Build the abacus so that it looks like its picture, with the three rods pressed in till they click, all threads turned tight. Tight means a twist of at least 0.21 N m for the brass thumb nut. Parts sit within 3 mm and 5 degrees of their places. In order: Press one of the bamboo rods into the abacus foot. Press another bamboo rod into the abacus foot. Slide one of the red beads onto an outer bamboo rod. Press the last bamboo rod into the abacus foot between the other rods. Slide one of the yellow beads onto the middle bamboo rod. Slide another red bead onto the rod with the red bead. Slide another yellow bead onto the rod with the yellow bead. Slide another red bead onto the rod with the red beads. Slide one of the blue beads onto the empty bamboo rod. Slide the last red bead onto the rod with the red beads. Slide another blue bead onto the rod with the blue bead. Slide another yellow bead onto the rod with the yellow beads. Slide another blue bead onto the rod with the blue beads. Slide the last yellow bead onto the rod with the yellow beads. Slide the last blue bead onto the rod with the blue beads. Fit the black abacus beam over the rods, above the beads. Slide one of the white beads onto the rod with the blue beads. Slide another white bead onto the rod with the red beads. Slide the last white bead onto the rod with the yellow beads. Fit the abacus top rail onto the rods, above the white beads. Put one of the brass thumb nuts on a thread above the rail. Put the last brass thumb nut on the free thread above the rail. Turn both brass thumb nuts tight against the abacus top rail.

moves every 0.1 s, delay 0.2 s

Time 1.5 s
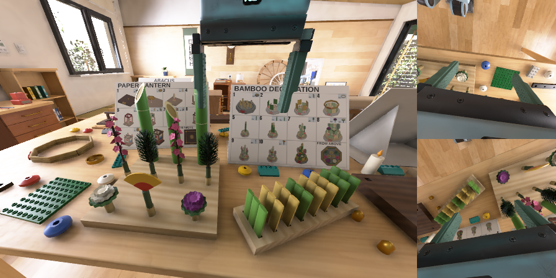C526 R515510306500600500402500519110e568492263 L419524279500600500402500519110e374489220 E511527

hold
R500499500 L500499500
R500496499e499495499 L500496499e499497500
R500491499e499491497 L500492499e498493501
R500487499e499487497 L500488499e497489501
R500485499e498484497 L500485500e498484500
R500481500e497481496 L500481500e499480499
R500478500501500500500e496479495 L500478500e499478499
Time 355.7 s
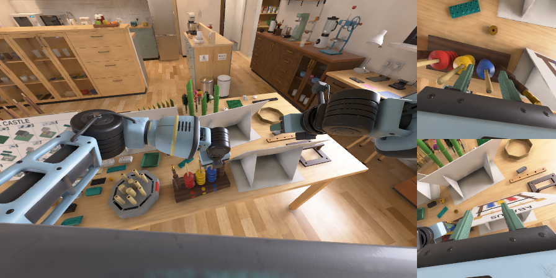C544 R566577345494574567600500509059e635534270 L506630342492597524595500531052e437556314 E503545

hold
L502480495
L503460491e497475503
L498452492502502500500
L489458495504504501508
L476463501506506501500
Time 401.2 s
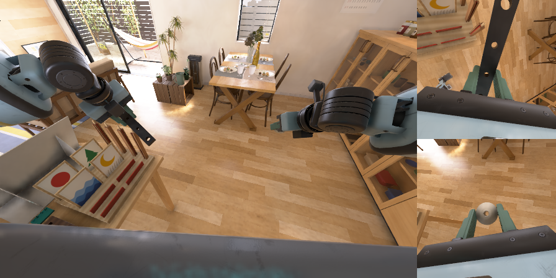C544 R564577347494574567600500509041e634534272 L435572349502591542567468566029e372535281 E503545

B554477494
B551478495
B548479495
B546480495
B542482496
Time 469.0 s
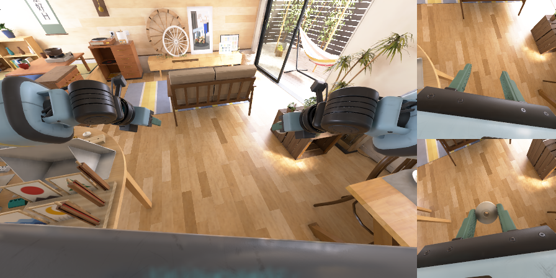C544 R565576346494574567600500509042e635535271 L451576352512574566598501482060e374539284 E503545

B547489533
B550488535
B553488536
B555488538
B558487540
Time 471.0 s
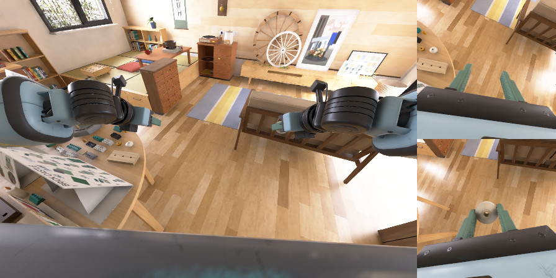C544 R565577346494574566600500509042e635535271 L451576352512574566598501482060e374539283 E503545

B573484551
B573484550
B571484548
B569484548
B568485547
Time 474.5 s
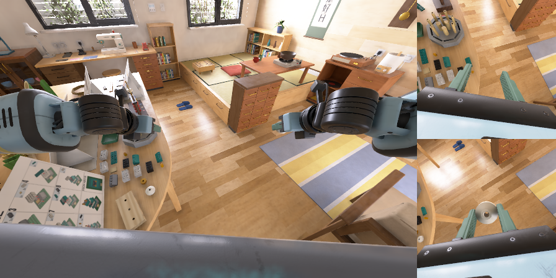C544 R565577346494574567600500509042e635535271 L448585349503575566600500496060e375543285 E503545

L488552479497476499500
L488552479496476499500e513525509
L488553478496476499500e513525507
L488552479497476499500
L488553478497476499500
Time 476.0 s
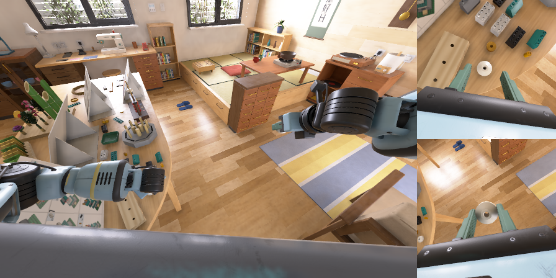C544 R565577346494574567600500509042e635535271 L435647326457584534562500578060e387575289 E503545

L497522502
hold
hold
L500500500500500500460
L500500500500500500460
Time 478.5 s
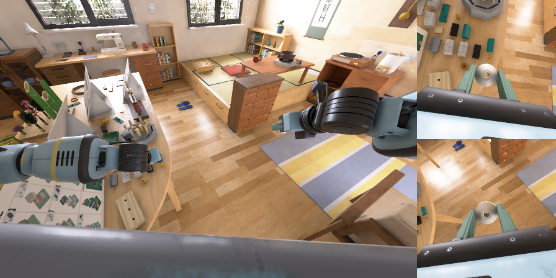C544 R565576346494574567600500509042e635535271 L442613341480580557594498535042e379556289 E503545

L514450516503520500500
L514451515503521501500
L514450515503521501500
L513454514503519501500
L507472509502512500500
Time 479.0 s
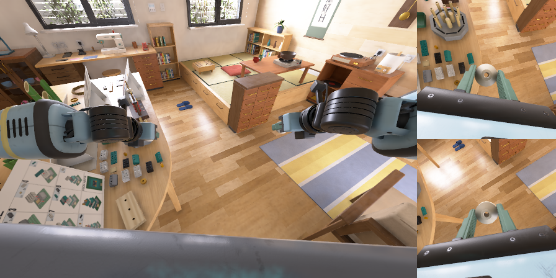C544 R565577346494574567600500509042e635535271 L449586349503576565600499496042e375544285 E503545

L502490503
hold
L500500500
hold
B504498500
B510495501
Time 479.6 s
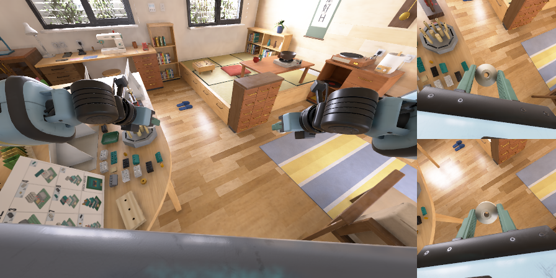C544 R565577346494574567600500509042e635535271 L452576352512574566598500482042e374539284 E503545

B519491502
B527487503
B534484503
B541481504
B546478504
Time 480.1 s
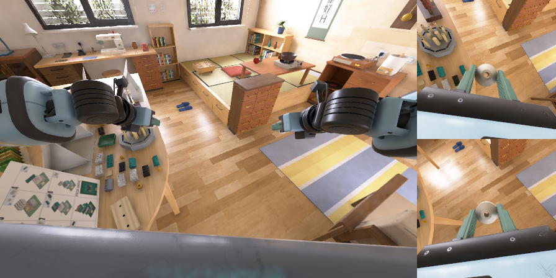C544 R565576346494574567600500509042e634535269 L452576352512574566598500482042e374539283 E503545

B551476505
B556474505
B560472505
B562471506
B563471506
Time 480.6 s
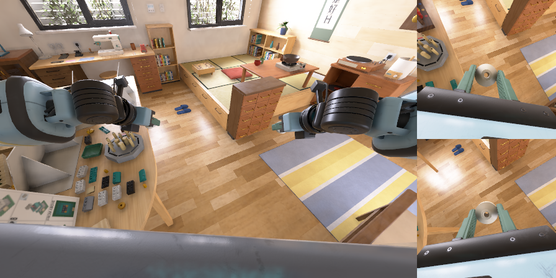C544 R565576346494574567600500509042e634535268 L452576352512574566598500482042e373539282 E503545

B564470506
B563470506
B562471506
B561472506
B558473505
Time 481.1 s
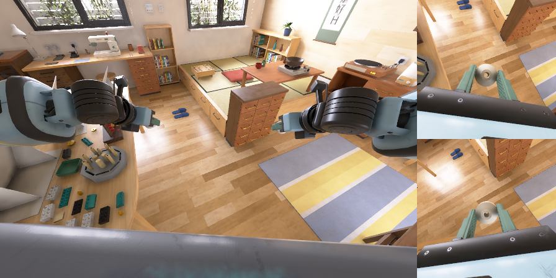C544 R565577346494574567600500509042e633535267 L452577352512574566598500482042e373539281 E503545

B553475505
B548477505
B543480504
B536483503
B529486503
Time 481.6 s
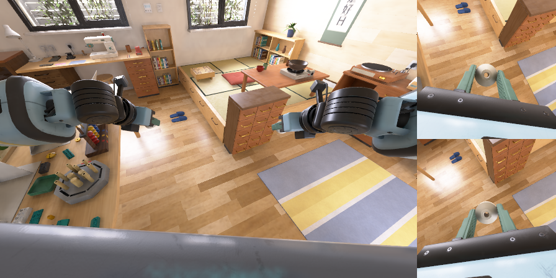C544 R565577346494574567600500509042e634535268 L452577352512574566598500482042e373539282 E503545

B522489502
B515493501
hold
B503499502
B506498506
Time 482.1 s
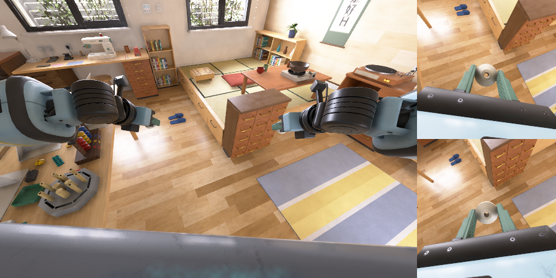C544 R565577346494574567600500509042e634535270 L452577352512574566598500482042e374539283 E503545

B512495511
B518493515
B524491520
B529490524
B533488529
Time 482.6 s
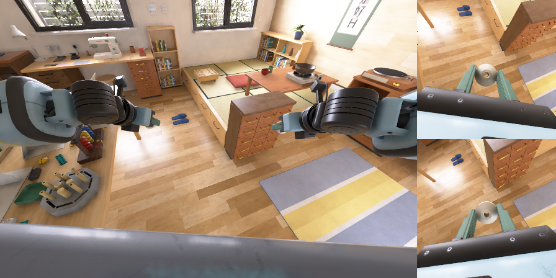C544 R565577346494574567600500509042e635535269 L452577352512574566598500482042e374539284 E503545

B538486533
B543485538
B547484541
B550483544
B554481547
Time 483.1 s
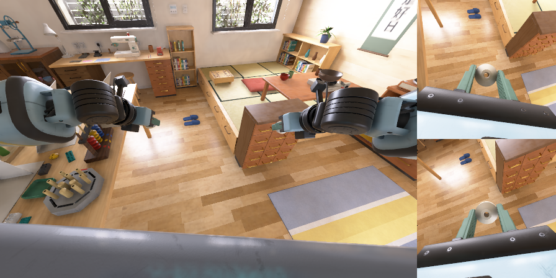C544 R565576346494574567600500509042e634535267 L452576352512574566598500482042e374539284 E503545

B558480551
B561480553
B564479555
B566478557
B568478559
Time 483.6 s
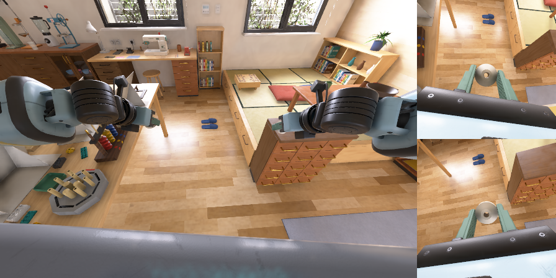C544 R565577346494574567600500509042e634535265 L452576352512574566598500482042e374539283 E503545

B569478560
B570477561
B571477562
B571477562
B571477562
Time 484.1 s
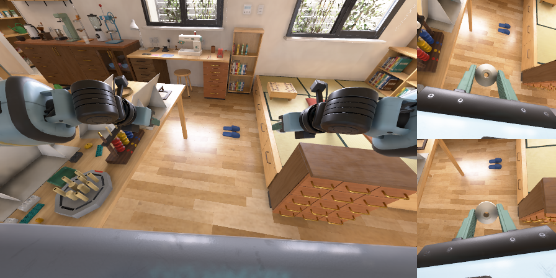C544 R565577346494574567600500509042e634535264 L452576352512574566598500482042e374539283 E503545

B570477561
B568478559
B567478558
B565479556
B563479554
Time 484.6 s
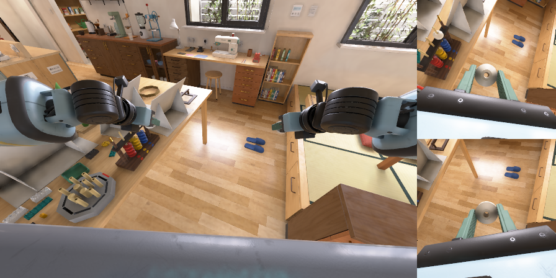C544 R565577346494574567600500509042e634535265 L452577352512574566598500482042e374539283 E503545

B559480551
B556481549
B552482546
B548484542
B545485539
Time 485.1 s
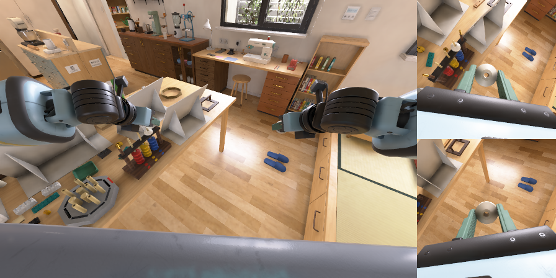C544 R565577346494574567600500509042e634535266 L452577352512574566598500482042e374539283 E503545

B540486535
B535487531
B530489526
B525491522
B519493517
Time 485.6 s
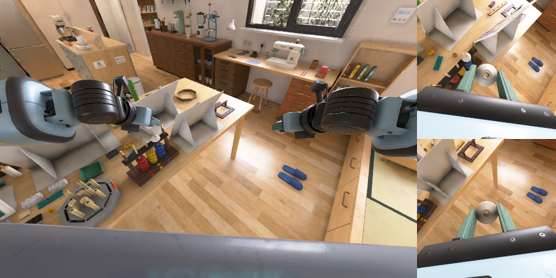C544 R565577346494574567600500509042e634535268 L452577352512574566598500482042e374539283 E503545

B514495513
B509496508
B504498504
B502498505
B503496513
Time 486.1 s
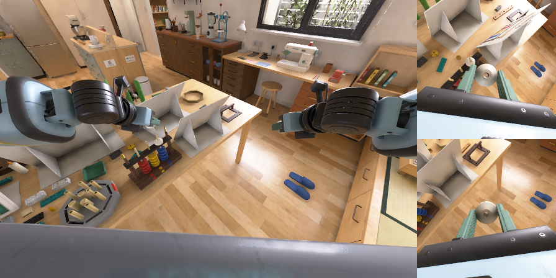C544 R565577346494574567600500509042e635535270 L452577352512574566598500482042e374539284 E503545

B506492523
B510489533
B513486542
B515483551
B518481558
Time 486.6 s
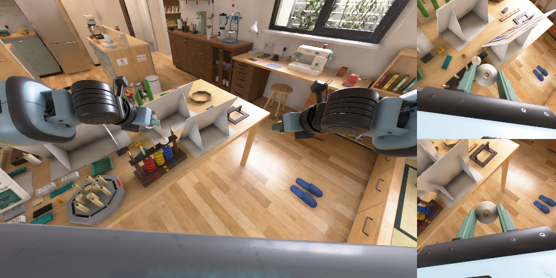C544 R565576346494574567600500509042e635535268 L452576352512574566598500482042e374539286 E503545

B520479565
B521478570
B523477575
B524476578
B524475580
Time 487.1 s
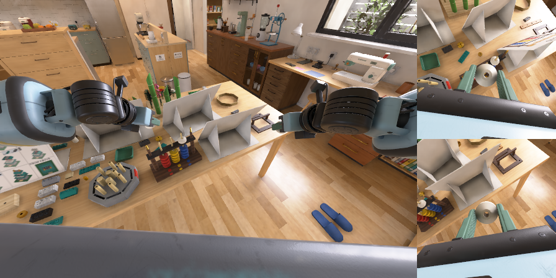C544 R565577346494574567600500509042e635535266 L452576352512574566598500482042e374539287 E503545

B525474581
B525474582
B524475579
B524476578
B522477573
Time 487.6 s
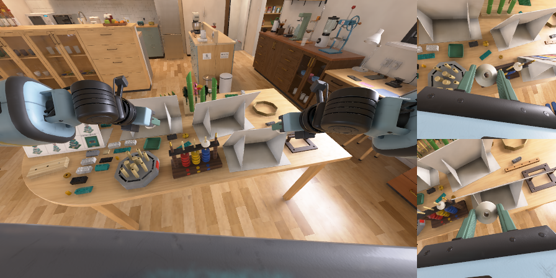C544 R565577346494574567600500509042e634535266 L452576352512574566598500482042e374539287 E503545

B520478568
B519480562
B517482556
B514485548
B511487540
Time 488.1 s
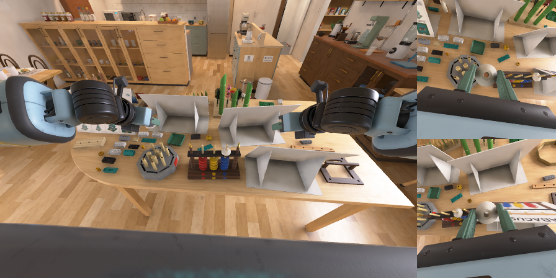C544 R565577346494574567600500509042e635535268 L452576352512574566598500482042e374539286 E503545

B509490530
B506493521
B503496511
hold
hold
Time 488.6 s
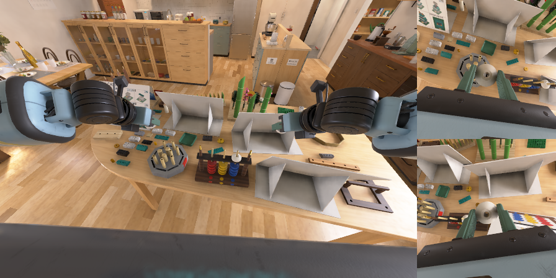C544 R565577346494574567600500509042e635535270 L452577352512574566598500482042e374539284 E503545

hold
hold
hold
L518510498499500500500
L535520495497499501500
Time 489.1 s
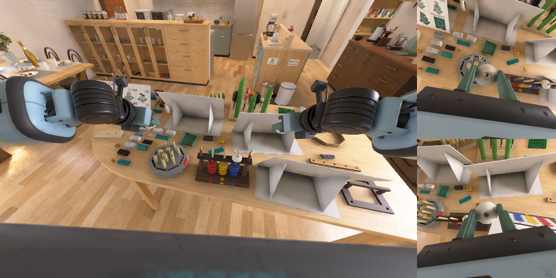C544 R565576346494574567600500509042e635535271 L452577352512574566598500482042e374539284 E503545

L543525494496499501500
L543525494497499501500
L542524494497499501500
L541524494497499501500
L541524494496499500500
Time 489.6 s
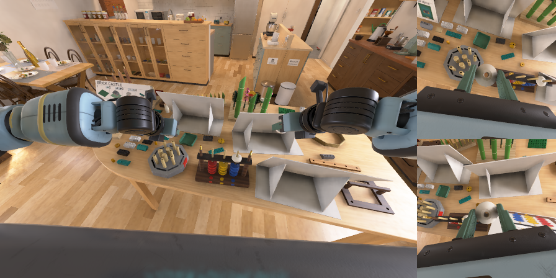C544 R565577346494574567600500509042e635535271 L470587349510578562599500483042e387543297 E503545

L542525493496499500500e540510521
L542524493497499501500
L541523494497500501500
L541523494497500500500
L539523494497499500500
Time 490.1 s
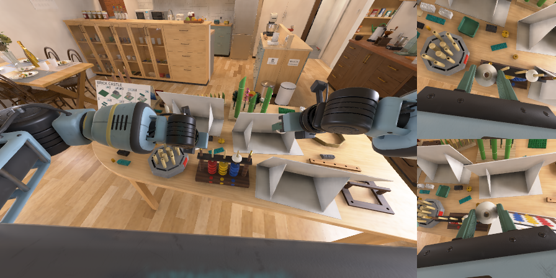C544 R565576346494574567600500509042e635535271 L493600346508582557599500485042e409548309 E503545

L524514496
hold
L500500500
hold
L501500503
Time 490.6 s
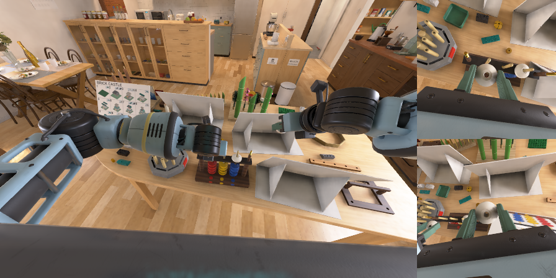C544 R565576346494574567600500509042e635535271 L506608344507584554599500486042e424554313 E503545

L504500517
L507501530
L505506524
L502512509
L500521500
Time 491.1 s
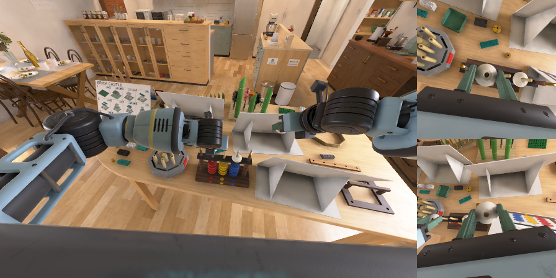C544 R565576346494574567600500509042e635535271 L508608352507584554599500486042e426554314 E503545

L499528499
L500530500
L500527500500500500510
L500516500
hold
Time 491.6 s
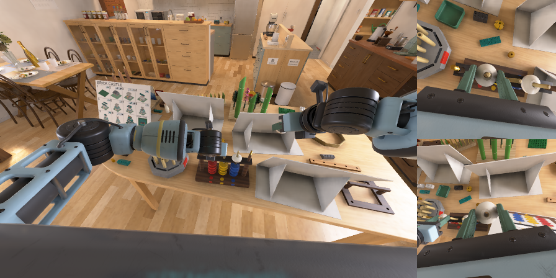C544 R565576346494574567600500509042e635535271 L508621353507584554599500486043e428560313 E503545

hold
hold
hold
R483513499495502500500 L498481488
R465526497489505500500 L495462477
R456531497487506500500 L487457479
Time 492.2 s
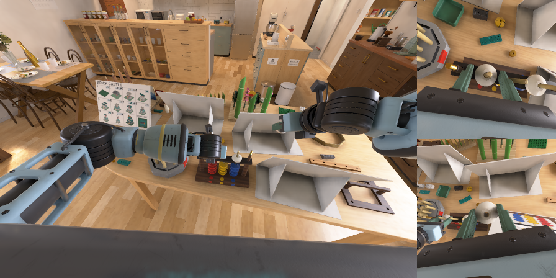C544 R565576346494574567600500509042e635535271 L508624353508584554599500486052e428563312 E503545

R457530497487506500500 L477463487501500500508e475476498
R458531496487506500500 L466466496503501500500
R458530495487506501500 L457470503503501500500
R458531495487506501500 L453474507503501499500
R458529496488505500500 L453472508503501499500
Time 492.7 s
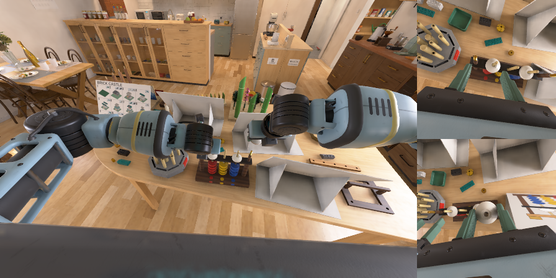C544 R544592345500587550600501499042e616537292 L499604345508582556599500485060e417552312 E503545

R458529496488505500500e455512523 L453472507503501500500
R461528496488505500500 L453472507504501500500
R476517497493504501500 L454473507504501499500
R492505499498501501500 L454472507504501499500
L454472506503501500500
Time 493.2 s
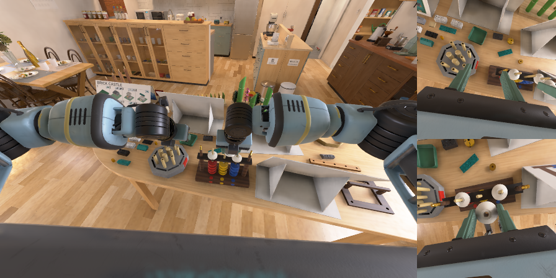C544 R522608342504596527599500488042e593544305 L473590349510578561599500483060e391544300 E503545

R501500500500500500500 L457474506503501500500
L473484504
L490495502
L499500501500500500500
hold
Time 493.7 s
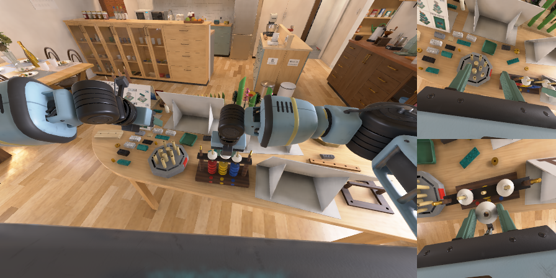C544 R520609342503597526599500487042e591545306 L452577352512575565598500481060e374540284 E503545

hold
hold
hold
hold
hold
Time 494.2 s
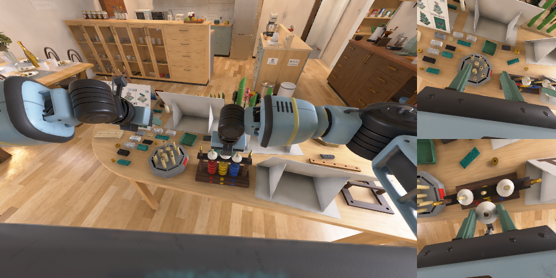C544 R520609342503597526599500487042e591545306 L451576352512575565598500481060e374540284 E503545

R502500518
R504502533
R503509525
R501518509
R500527501
R500532499500500500510
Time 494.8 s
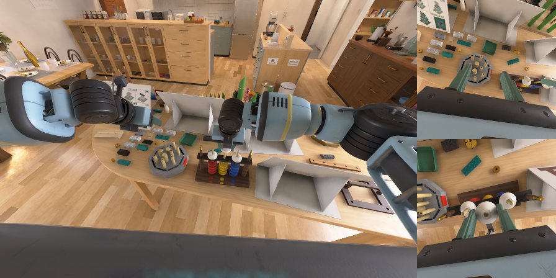C544 R521611351503597525599500487042e589547306 L451577352512575565598500481060e374540284 E503545

R500522500
R500509500
hold
hold
hold
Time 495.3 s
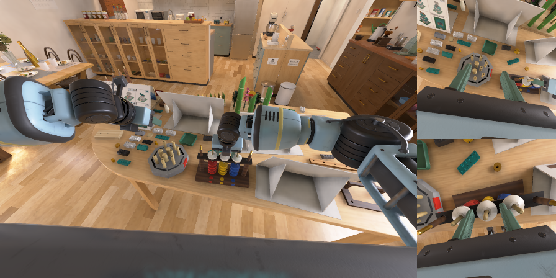C544 R521622351503597525599500487052e587553306 L451576352512575565598500481060e374540284 E503545

hold
R499478495e504485500
R500456490501500500500e508473500
R508450490503498500500e517471496
R520459491505497500508
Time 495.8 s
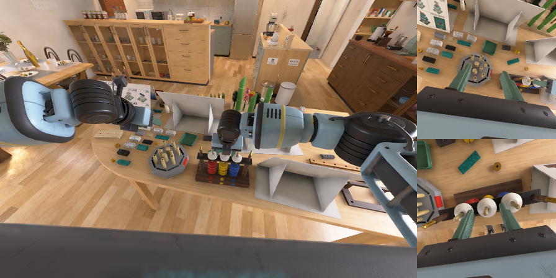C544 R521616350503597526599500487052e588551306 L451577352512575565598500481060e374540283 E503545

R533464496510496500500 L501500500
R542469499513494499500
R546470500514493499500
R545470501514494500500
R545471500513494500500
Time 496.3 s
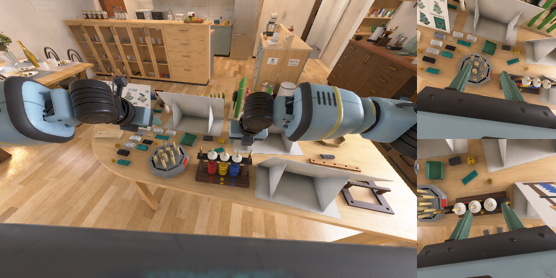C544 R534597347501592539600501494060e605539299 L451577352512575565598500481060e374540284 E503545

R545471500513494500500
R545471500514494500500e541495455
R543472500513494499500
R527483499508496499500
R509494500
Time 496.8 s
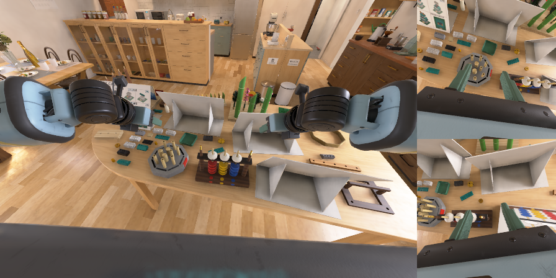C544 R561579347495577563600501507060e629535279 L451576352512575565598500481060e374540284 E503545

hold
hold
hold
hold
R501501500
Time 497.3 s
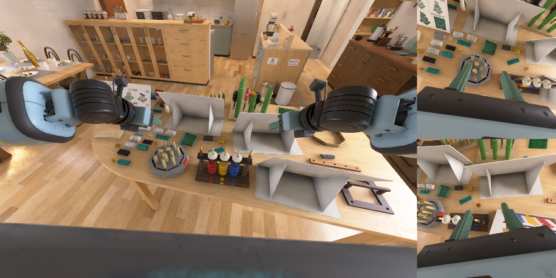C544 R565576347494574567600500510060e635535271 L451577352512575565598500481060e374540284 E503545

R501501500
hold
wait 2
B501498500
B502494500
B503489500
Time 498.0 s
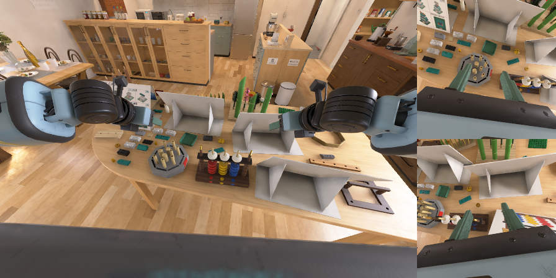C544 R565577347494574567600500509060e635535272 L451577352512575565598500481060e374540284 E503545

B505485500
B507481500
B508477500
B509473500
B510470500
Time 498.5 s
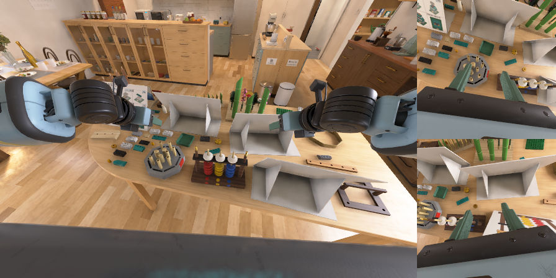C544 R565576347494574567600500509060e635535272 L451577352512575565598500481060e374540284 E503545

B511468500
B511465500
B512464500
B513463500
B513462500
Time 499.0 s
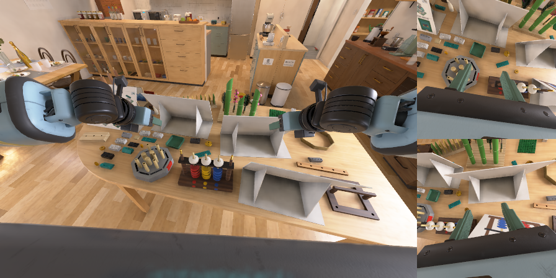C544 R565577347494574567600500509060e635535271 L451577352512575565598500481060e374540284 E503545

B513462500
B512462500
B512463500
B512465500
B511467500
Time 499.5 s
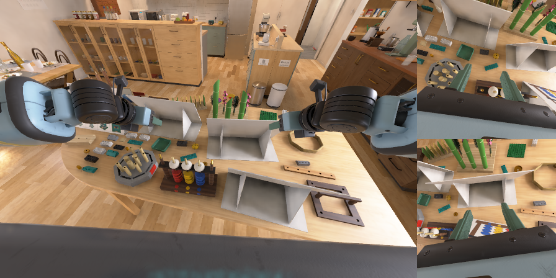C544 R565577347494574567600500509060e635535271 L451577352512575565598500481060e374540284 E503545

B510470500
B509472500
B509475500
B507479500
B506483500
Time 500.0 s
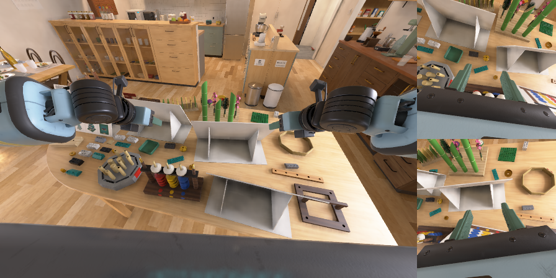C544 R565577347494574567600500509060e635535271 L451577352512575565598500481060e374540284 E503545

B504488500
B503492500
hold
hold
hold
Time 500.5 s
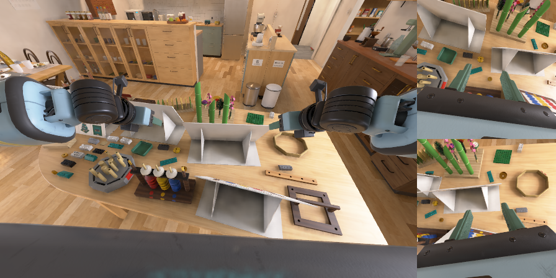C544 R565577347494574567600500509060e634535271 L451577352512575565598500481060e374540284 E503545

hold
hold
hold
R511515501497511504490
R521530501493522508500
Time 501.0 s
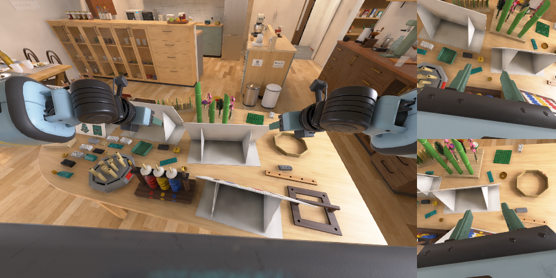C544 R565577347494574567600500509060e635535272 L451577352512575565598500481060e374540284 E503545

R525537501491527510500
R525535500492527509500
R525536500492527509500
R525536500492527510500
R524536499492527510500
